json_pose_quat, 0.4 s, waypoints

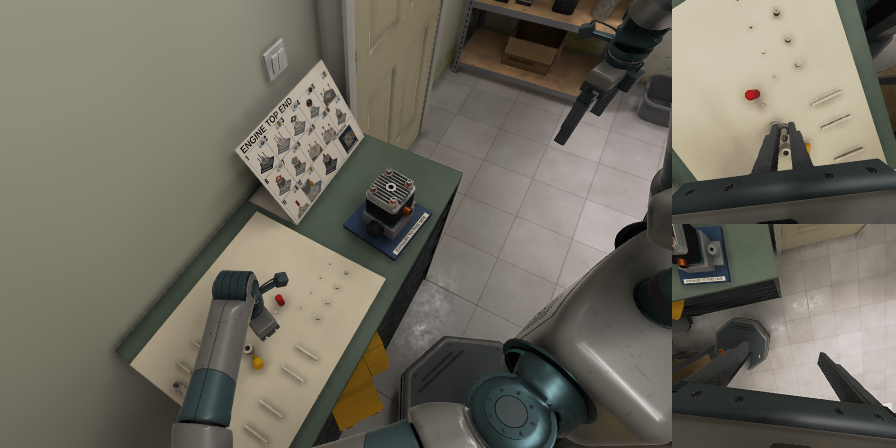R 354 -399 328, 0 0 -100, 0 -100 0, 128. L 515 434 73, 0 0 -100, -100 -5 0, 17. Base. Camera 168 412 988, 44 -27 -86, -62 -78 -6
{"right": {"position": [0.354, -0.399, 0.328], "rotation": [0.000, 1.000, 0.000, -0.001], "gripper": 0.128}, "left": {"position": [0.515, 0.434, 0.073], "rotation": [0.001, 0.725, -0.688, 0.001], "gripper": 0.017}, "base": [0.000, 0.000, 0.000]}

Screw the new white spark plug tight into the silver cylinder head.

{"right": {"position": [0.354, -0.400, 0.328], "rotation": [-0.001, 1.000, 0.000, -0.001]}, "left": {"position": [0.534, 0.306, 0.162], "rotation": [-0.001, 0.864, -0.503, 0.001], "gripper": 0.000}}
